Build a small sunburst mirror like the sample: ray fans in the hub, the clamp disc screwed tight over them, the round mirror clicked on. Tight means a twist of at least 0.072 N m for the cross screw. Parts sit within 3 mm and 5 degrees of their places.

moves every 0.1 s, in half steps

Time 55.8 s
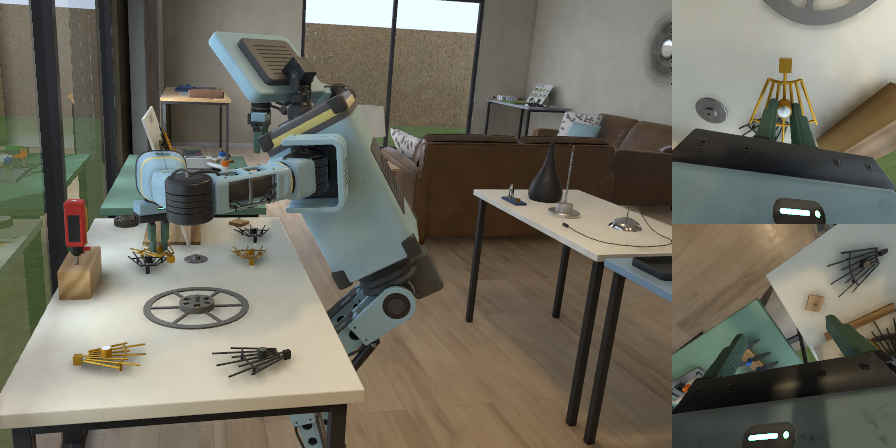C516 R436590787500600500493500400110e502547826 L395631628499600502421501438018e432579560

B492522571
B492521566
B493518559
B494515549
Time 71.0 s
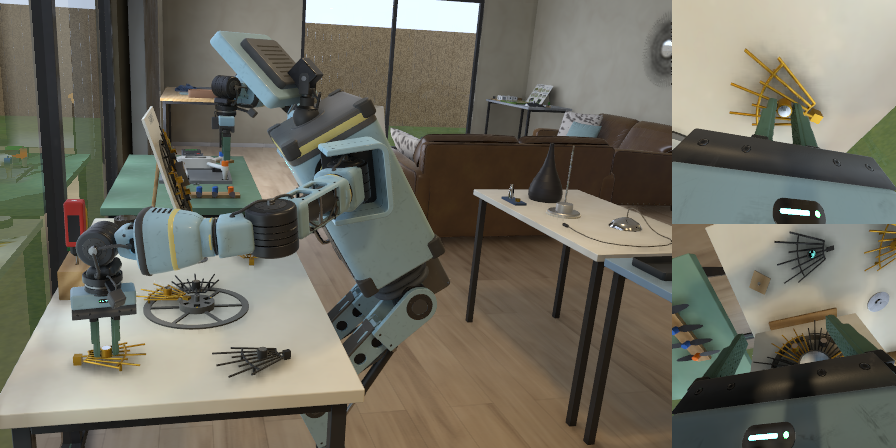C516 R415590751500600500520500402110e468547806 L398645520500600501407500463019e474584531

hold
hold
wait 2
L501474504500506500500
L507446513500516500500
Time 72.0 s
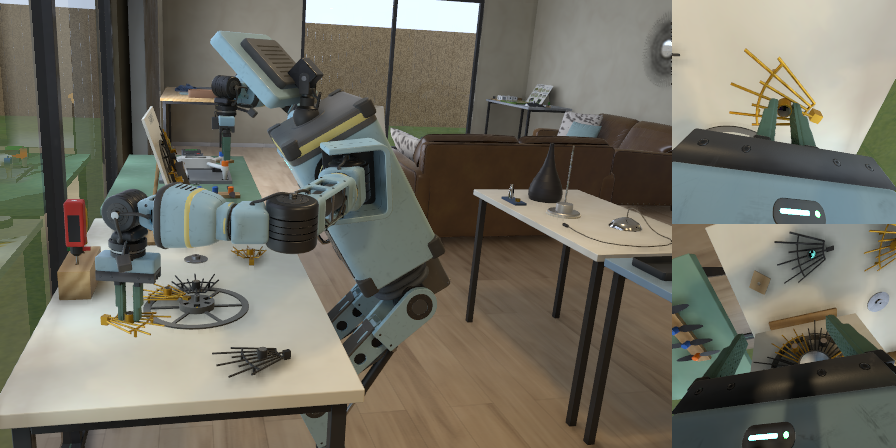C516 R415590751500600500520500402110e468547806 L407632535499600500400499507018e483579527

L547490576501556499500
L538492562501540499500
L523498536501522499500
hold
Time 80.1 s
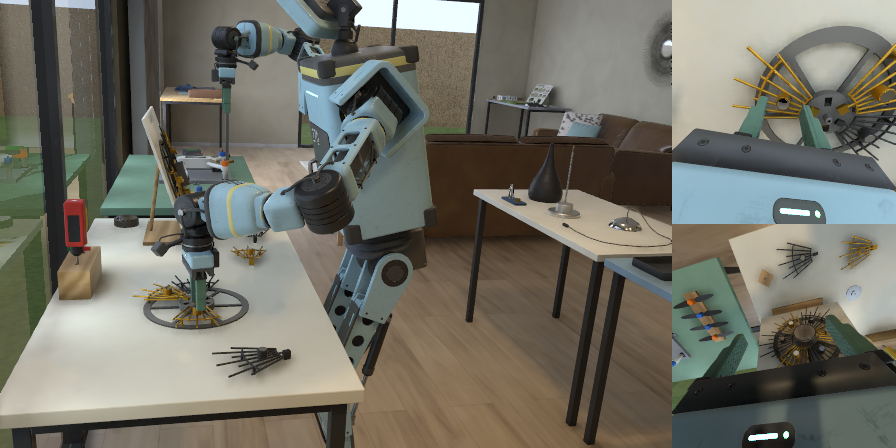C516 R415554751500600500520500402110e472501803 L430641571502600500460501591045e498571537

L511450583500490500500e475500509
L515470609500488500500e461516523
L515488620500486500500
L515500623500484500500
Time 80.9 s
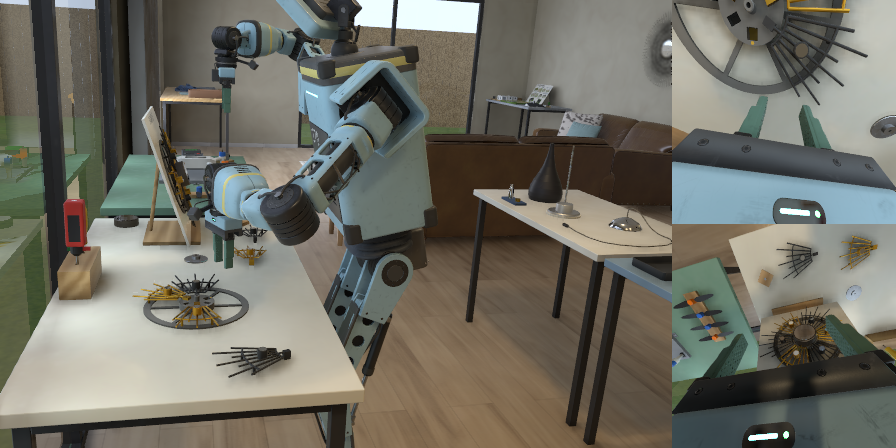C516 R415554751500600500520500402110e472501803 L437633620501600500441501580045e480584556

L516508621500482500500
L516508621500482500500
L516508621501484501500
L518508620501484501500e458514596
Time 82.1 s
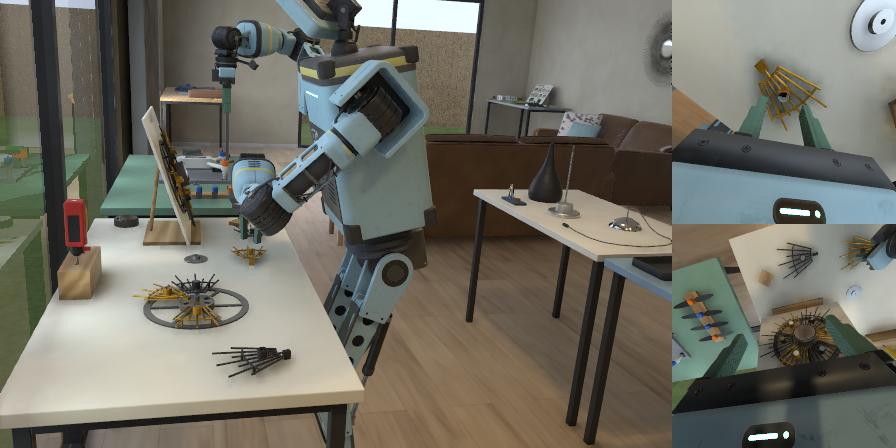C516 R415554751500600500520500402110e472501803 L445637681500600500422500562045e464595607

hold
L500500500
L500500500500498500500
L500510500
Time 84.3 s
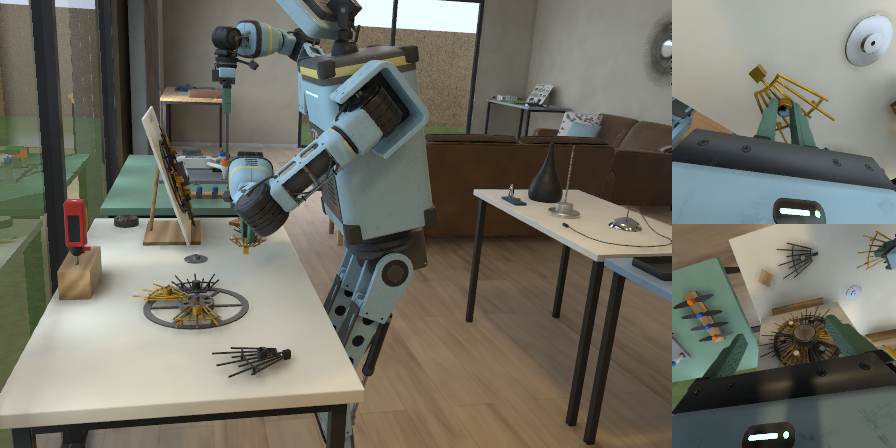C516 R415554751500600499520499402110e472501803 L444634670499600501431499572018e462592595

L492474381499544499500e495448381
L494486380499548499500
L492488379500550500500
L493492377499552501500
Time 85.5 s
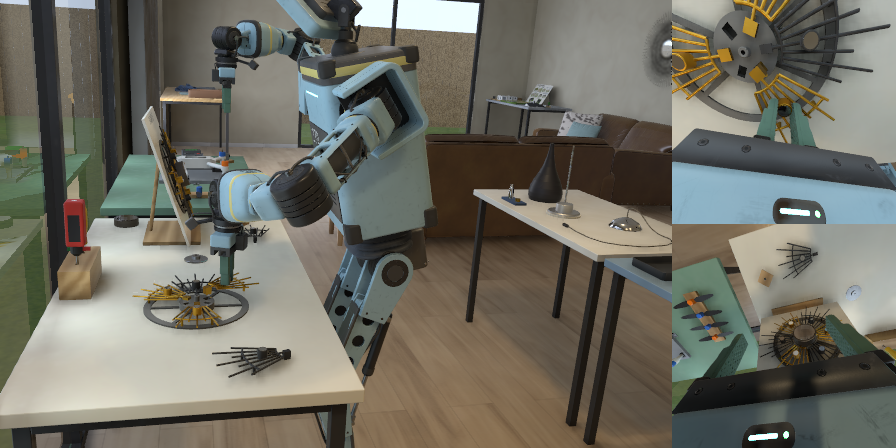C516 R415554751500600500520500402110e472501803 L441640602500600501515499599018e487570541

hold
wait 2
L501500501
L501502501
L500506500
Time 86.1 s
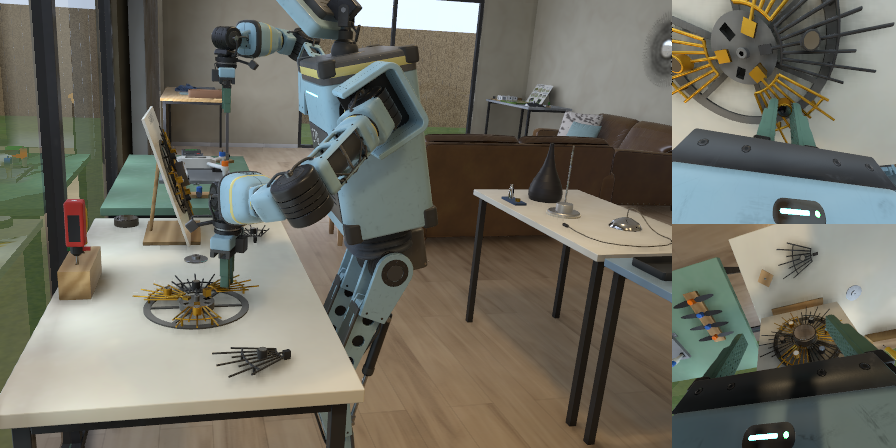C516 R415554751500600500520500402110e472501803 L441640602499600501515500599018e487570541

L500510500
L500510500
L500510500
L500510500
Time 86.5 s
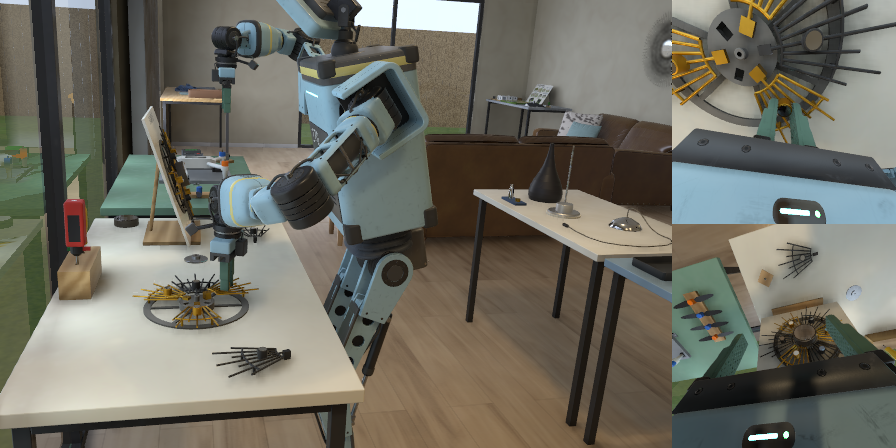C516 R415554751500600500520500402110e472501803 L441642602499600501515500599018e487571542

L500510500
L500508500
L500508500
hold
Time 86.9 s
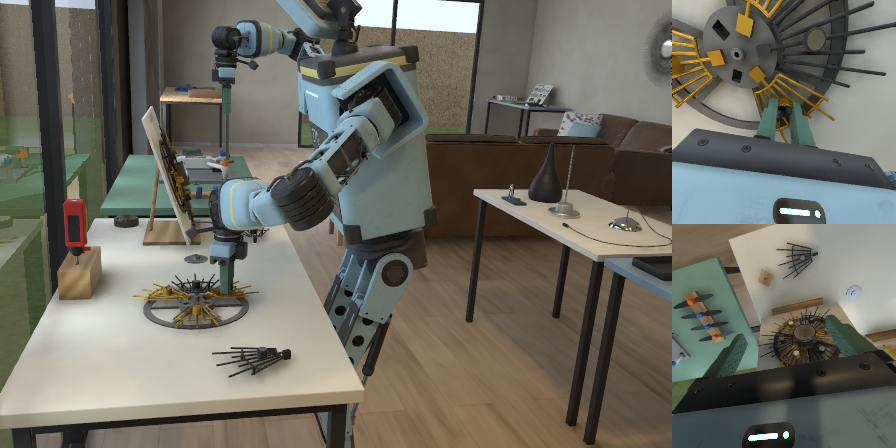C516 R415554751500600500520500402110e472501803 L441644602499600501515500599018e487572542

hold
L501502501500500500527
hold
hold
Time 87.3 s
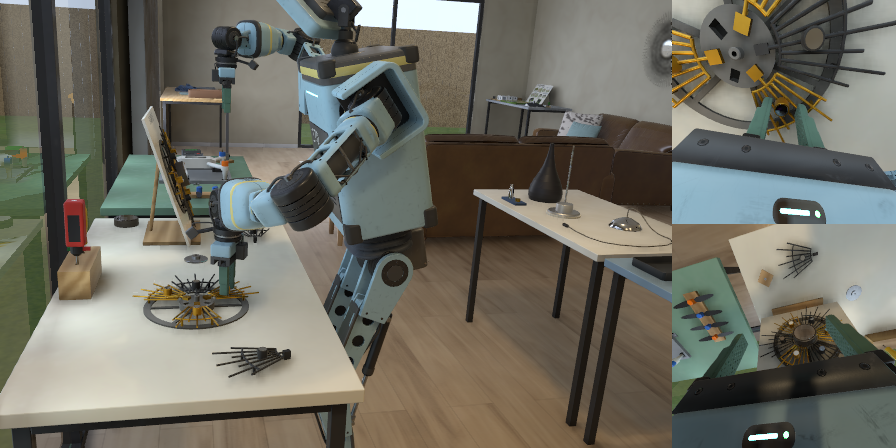C516 R415554751500600500520500402110e472501803 L441644603499600501515499599041e487572542

L499502496
hold
hold
hold
R499506504
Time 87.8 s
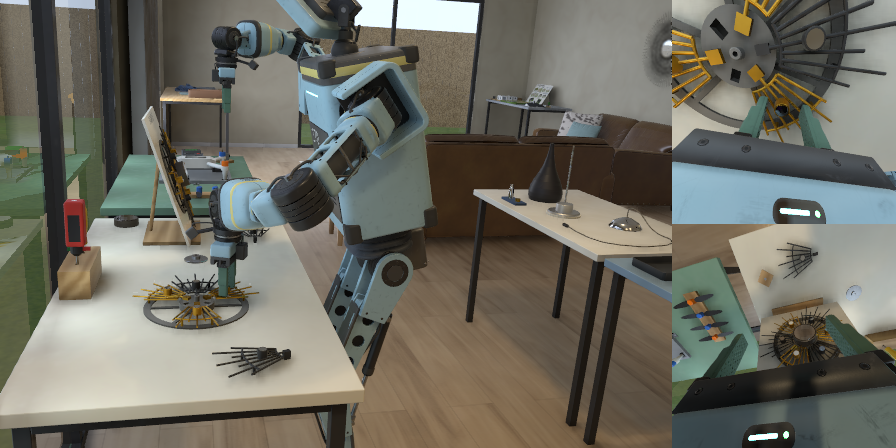C516 R415554751500600500520500402110e472501803 L441645602499600501515500599045e487572542

R499514513501504499500
R498526520501506499500
R496536527500508500500e502546518
R498548531500508500500
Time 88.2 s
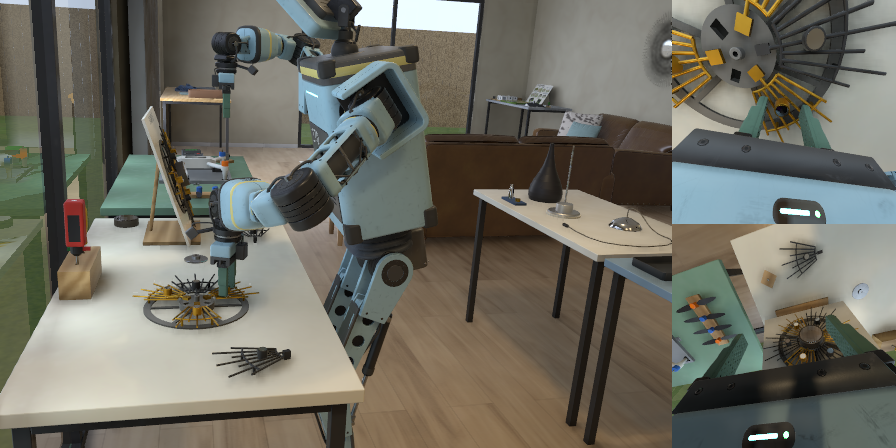C516 R415559755500600500516500401110e472507806 L441645602499600501515499599045e487572542

R499560533500510497500
R501568528500510497500
R502578524501508496500
R503588514501506496500e496592516
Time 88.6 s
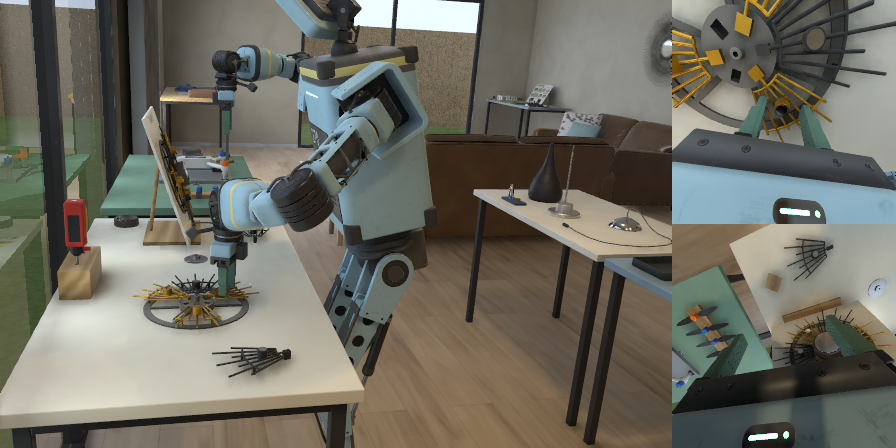C516 R415574761503600500509500400110e473522810 L441645602499600501515500599045e487572542

R503592503500506497500e493604507
R504596490500504497500e493604499
R505596477e486600489
R506592462501498499500e480600481
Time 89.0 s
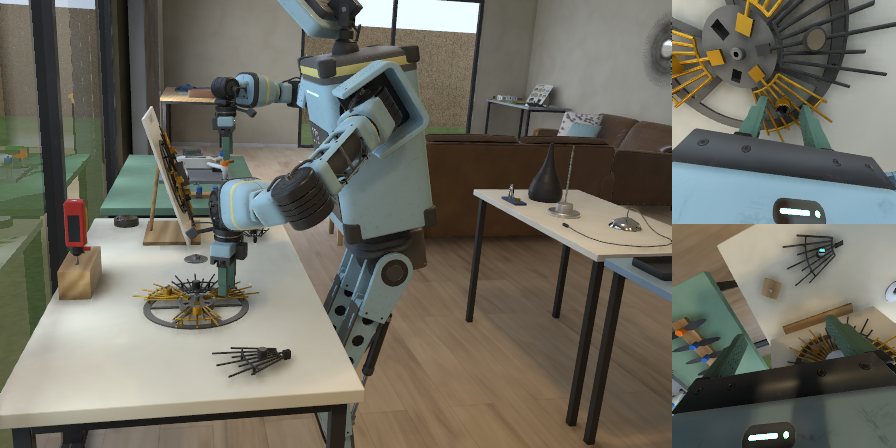C516 R416595759505600500507499400110e471545810 L441645602499600500515500599045e487572542

R506588450501496499500
R503574442500494500500
R504566435500492503500
R506558431500492503500
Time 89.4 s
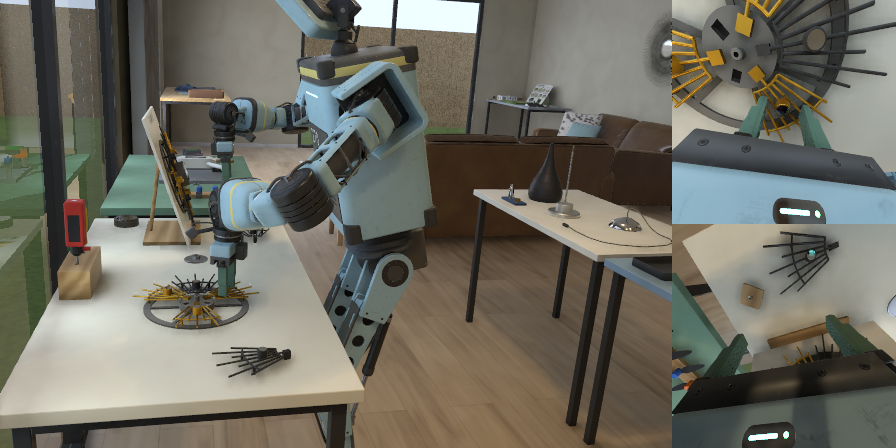C516 R417612747505600501511500401110e466565804 L441645602499600500515500599045e487572542

R504548432499492504500
R503536436499492504500
R503528442500492506500
R503520450500494506500
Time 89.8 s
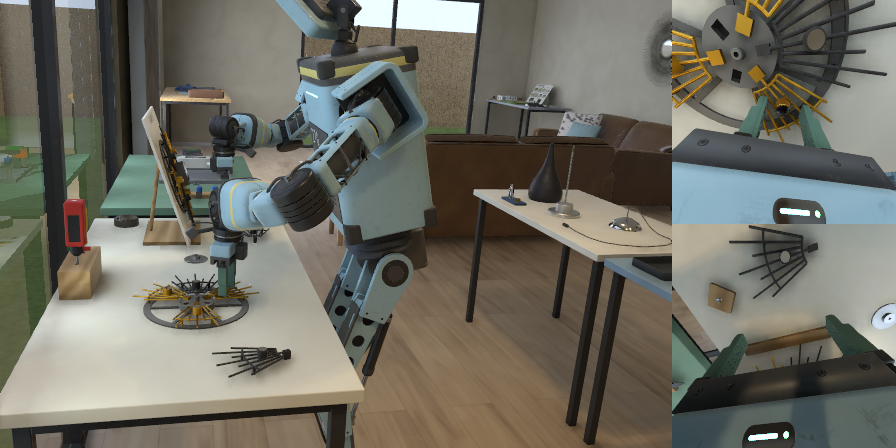C516 R418621732502600501517500402110e461578795 L441645602499600500515500599045e487572542

R502514463499496504500
R501508476499496501500
R500504489
hold
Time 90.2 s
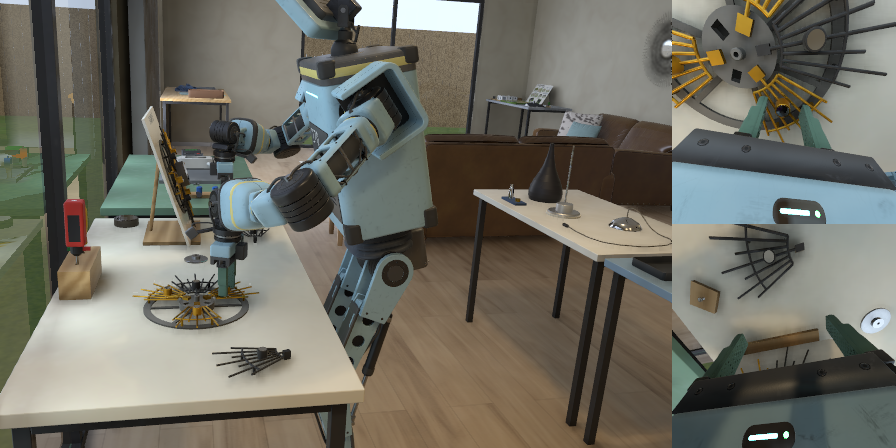C516 R419623727500600500520500402110e459581791 L441645602499600500515500599045e487572542

hold
R515500525500510500460e515464534 L500474497
R531500552500520500460e535434562 L498446490
R545500577500534500460 L489434465
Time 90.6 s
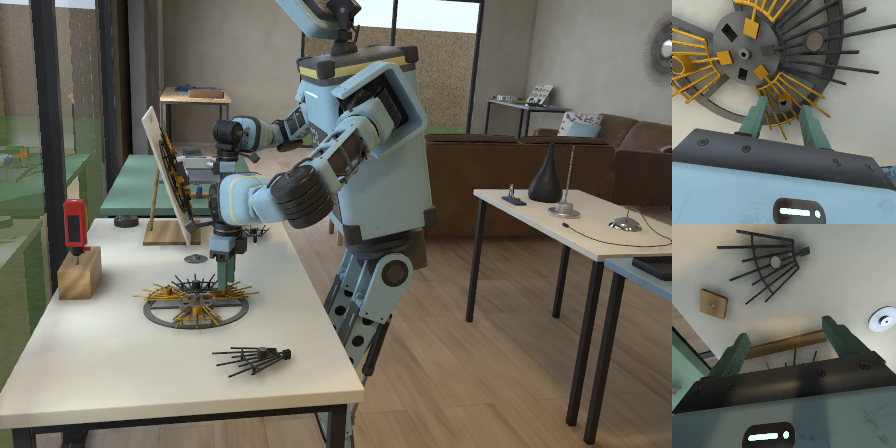C516 R422623732500600500513500401093e462574797 L441639601499600501515500599045e487569541

R554502588500544500460 L486440437
R550500581500544500466 L483454425
R542498569500542500500 L483472425499500499500
R537500563500540500500 L483484428
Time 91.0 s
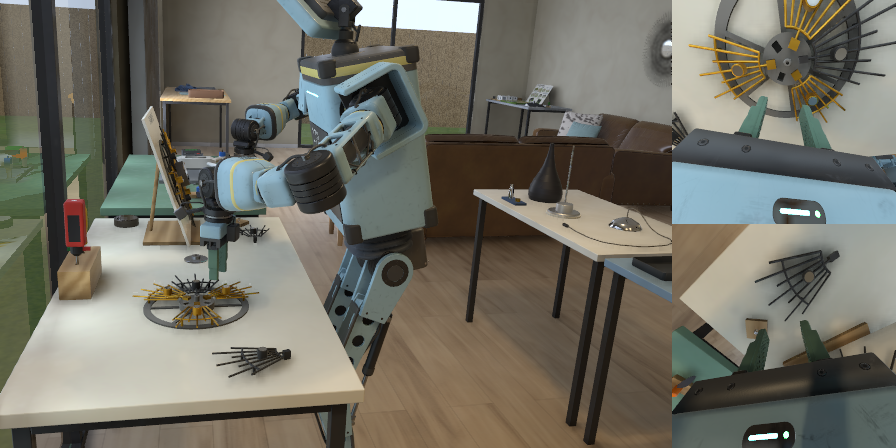C516 R431623748500600500484500401045e473545811 L438629589499600501515500599045e494561534

R539500569499544499500e501326496 L480486423
R545500580499550499500 L479488413
R550498590500554500500 L480488411
R554498597500554500500 L482488421499500499500
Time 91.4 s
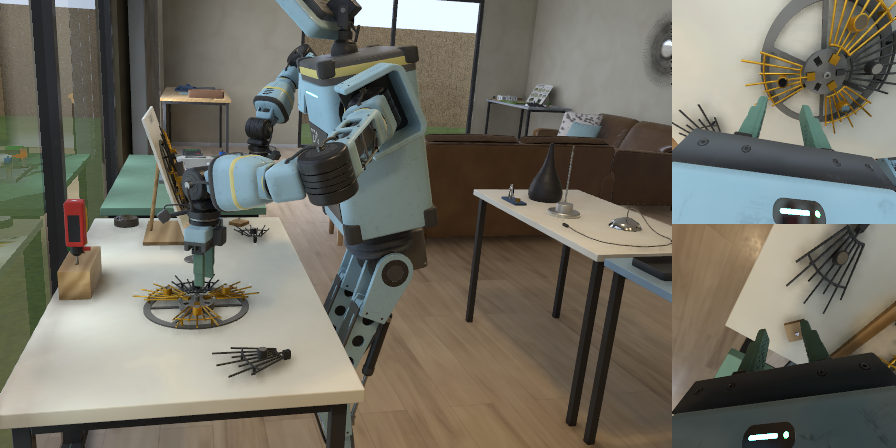C516 R442623767500600500447500415045e474511808 L433626569500600500515500599045e499556531

R551500594500550500500 L486492439
R545500580500538500500 L494498469
R534500557500524500500
R516500529
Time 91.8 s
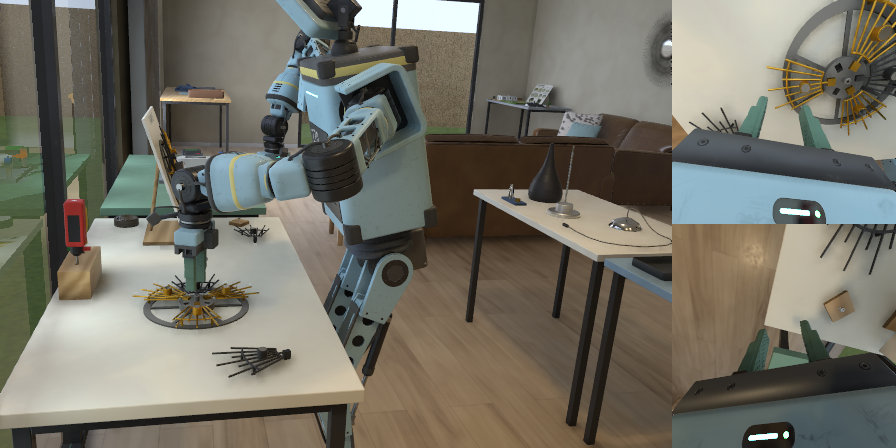C516 R452623784500600500425500434045e479498804 L432625561500600500515500599045e501555530

R503500508500502500500
R500500500
hold
B500500502
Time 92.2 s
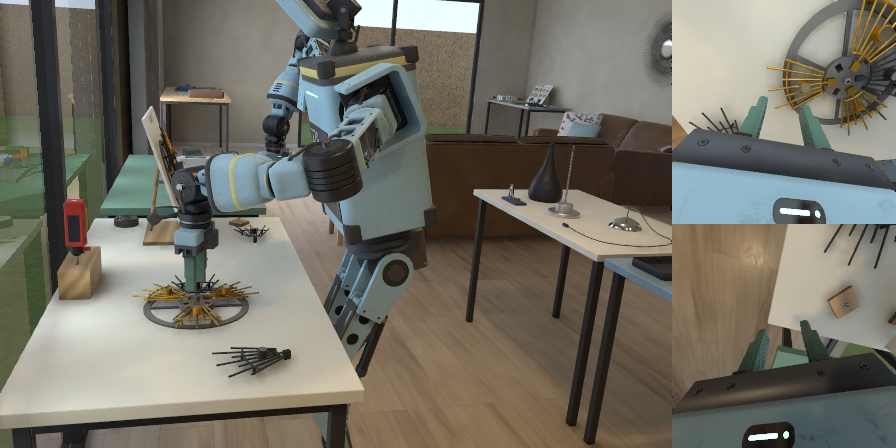C516 R453623785500600500424500435045e480498804 L432625561500600500515500599045e501555530

B500503508
B499507519
B498512531
B498516542
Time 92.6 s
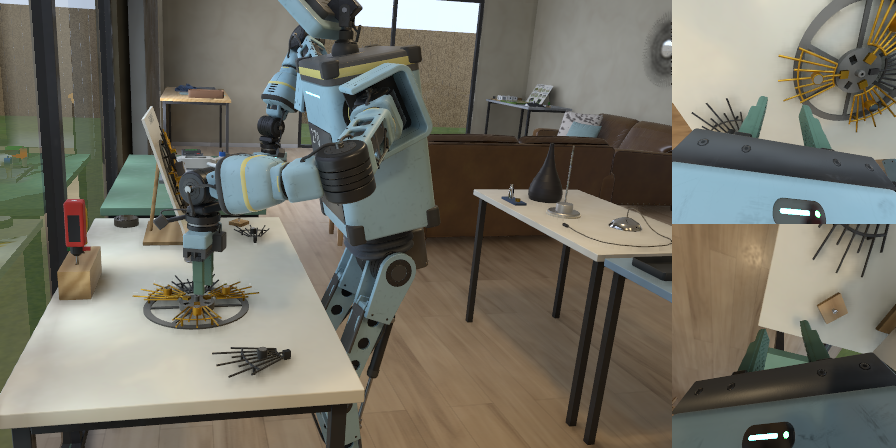C516 R447623779500600500428500431045e474498799 L438625554500600500510500600045e509555527

B497519551
B497522559
B496524566
B496526572
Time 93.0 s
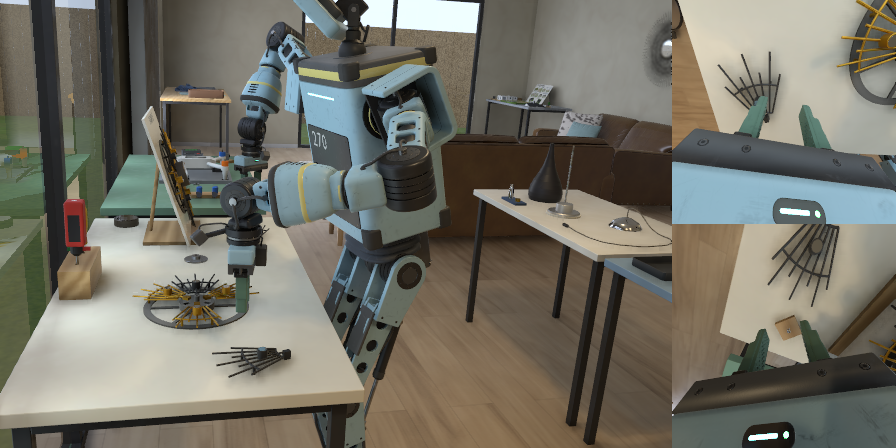C516 R433623757500600500441500419045e455498781 L464625534500600500492500600045e538555520

B495528576
B495528578
B495528578
B495528576
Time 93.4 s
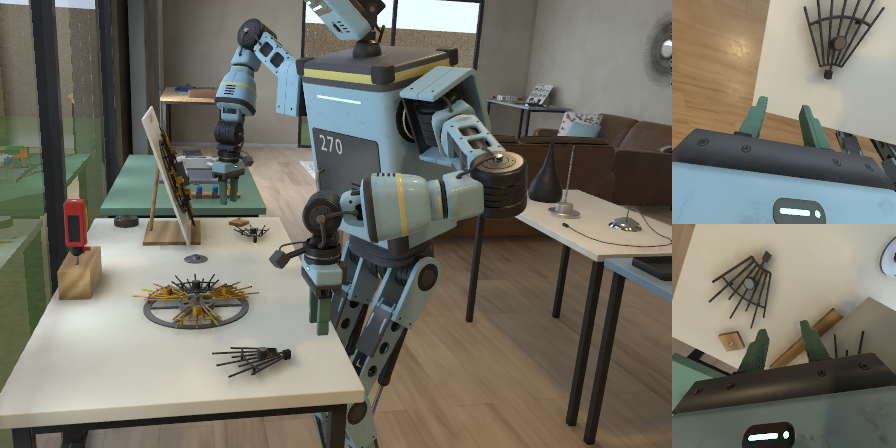C516 R421623724500600500461500408045e436498753 L503625514500600500469500595045e578555518

B495527573
R500500500 B496525569
B497523562
B497520554
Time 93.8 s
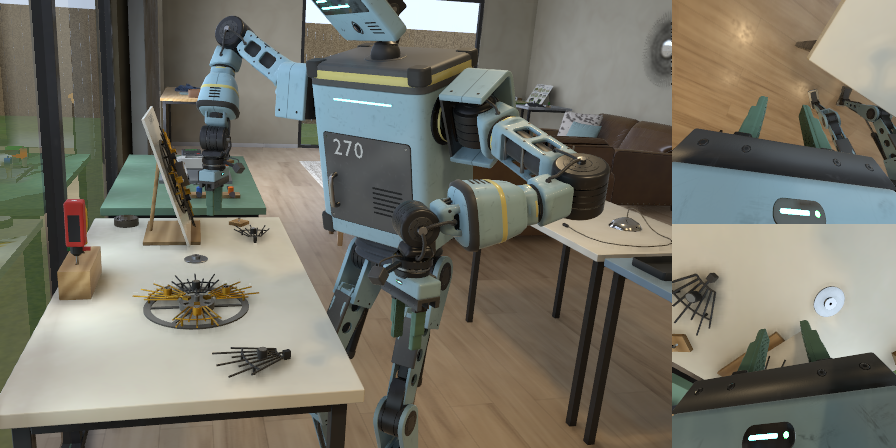C516 R417623693500600500482500402045e426498724 L540625504500600500450500587045e614555524

B497516545
B498512535
L499498501 B499509524
B500505513
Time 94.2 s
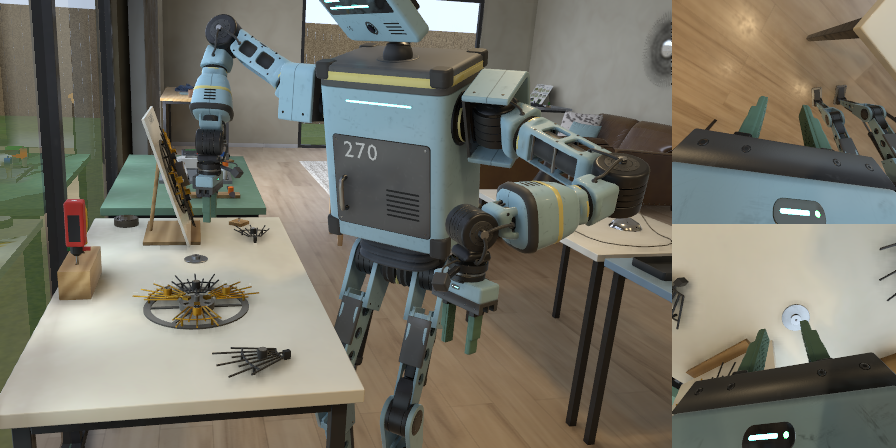C516 R417623676500600500493500400045e422498709 L561625503500600500441500581045e631555531

hold
hold
hold
hold
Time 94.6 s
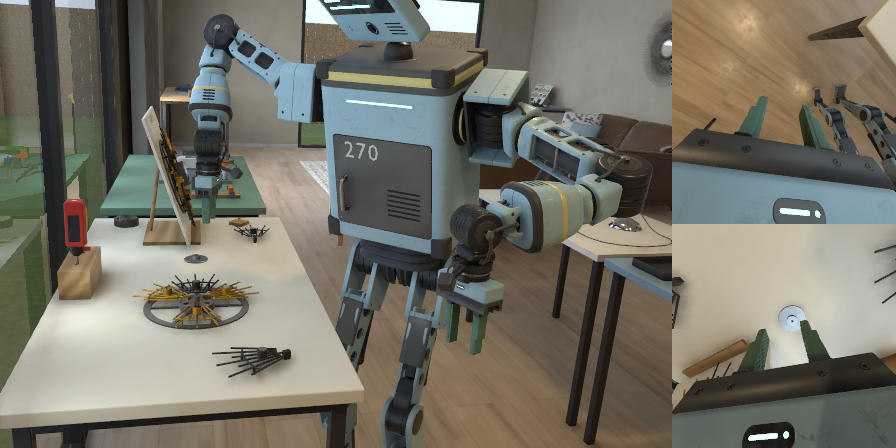C516 R417623675500600500493500400045e422498708 L562625503500600500440500580045e632555531

hold
R510506524500508500500
R521516553500518500500
R533522579500530500500
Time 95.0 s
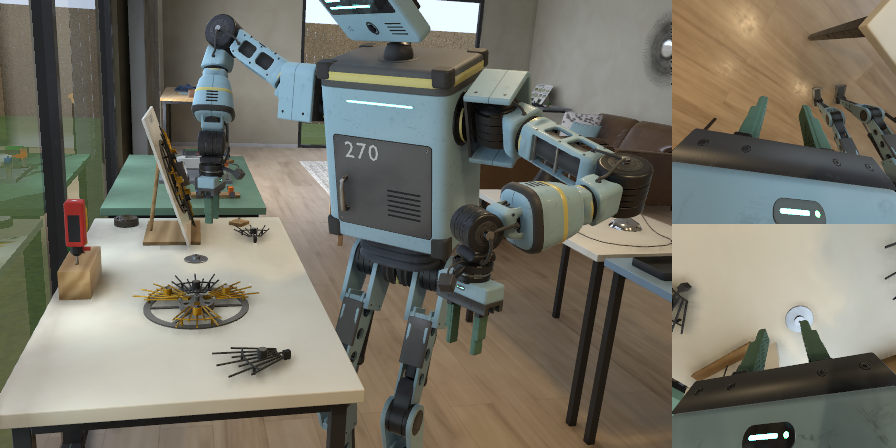C516 R419624681500600500487500401045e423498710 L562625503500600500440500580045e632555531

R540526594500540500500
R543528602500548500500
R546530605500552500500
R546530608500554500500
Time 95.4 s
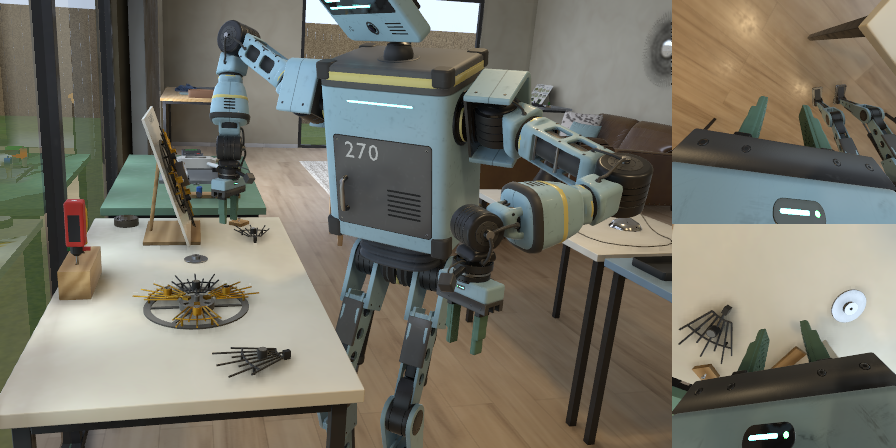C516 R428630702500600500455500411045e431500722 L562625503500600500440500580045e632555531

R546530608500554500500
R546530605501550499500
R544528598501542499500
R535522581501530499500
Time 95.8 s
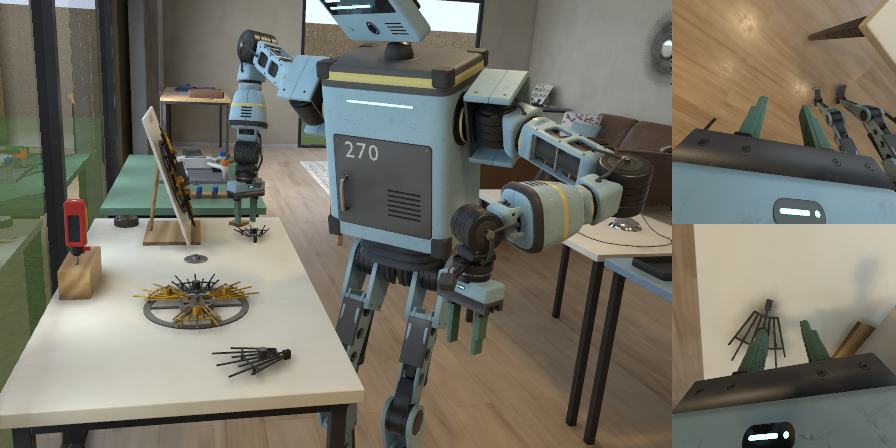C516 R437637725500600500426500433045e443505734 L562625503500600500440500580045e632555531

R525516558500520500500
R513508529500510500500
R504502510
R501500501
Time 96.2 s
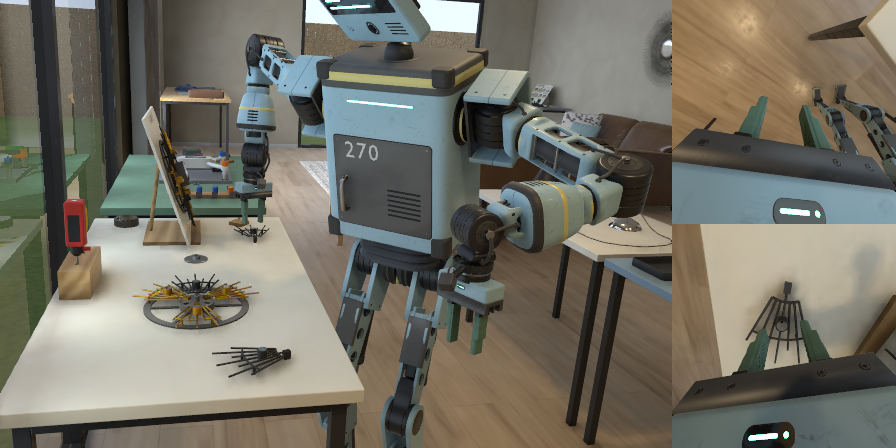C516 R441639733500600499420499441045e447507737 L562625503500600500440500580045e632555531

hold
R500502500
R500520503501500499500
R501536504
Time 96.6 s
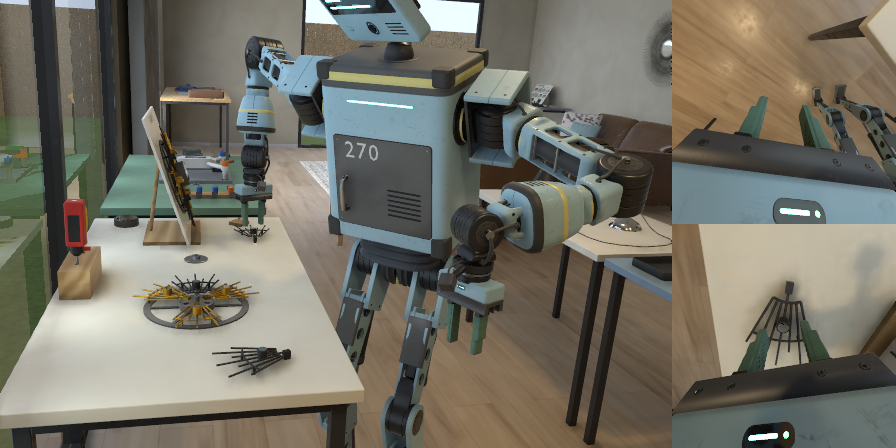C516 R441642733500600500420500440045e446509737 L562625503500600500440500580045e632555531

R501536501
R501526501500500500460
R500514500500500500460
R500504500503500500460
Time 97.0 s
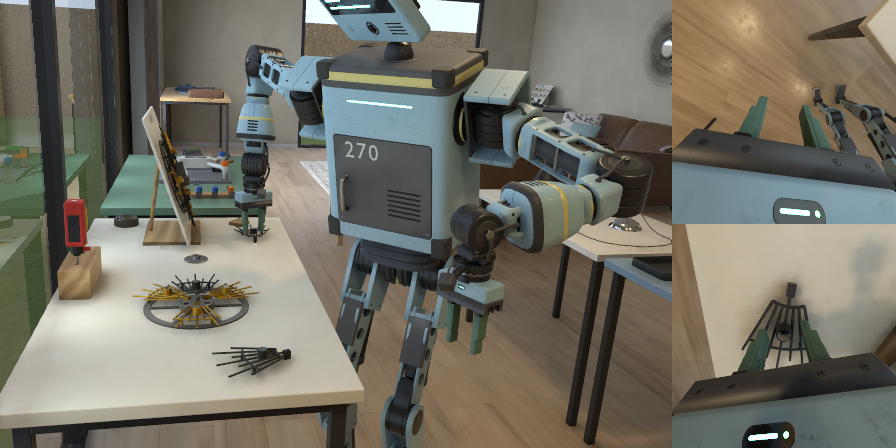C516 R441646733500600501420501440045e446515740 L562625503500600500440500580045e632555531

hold
R500500500500500500500
R500500500499500501471
R500500500500500500500
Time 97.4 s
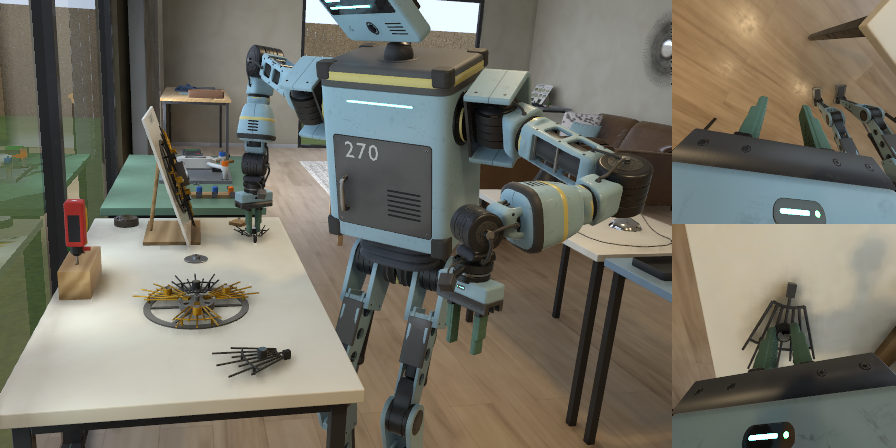C516 R441646733500600501420501440019e447515740 L562625503500600500440500580045e632555531

hold
hold
hold
R499470496500504500500
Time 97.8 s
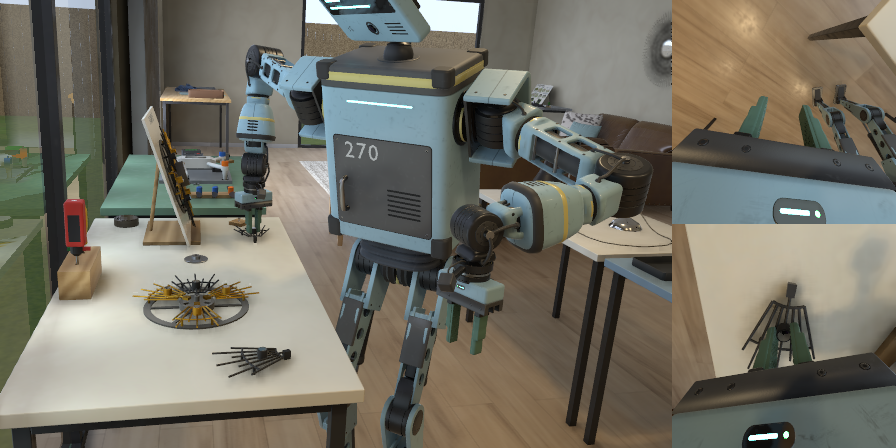C516 R441646733500600501420501441019e446515740 L562625503500600500440500580045e632555531

R497442483500510500500
R489438445500520500500
R478448407500530500500
R472464387499538499500
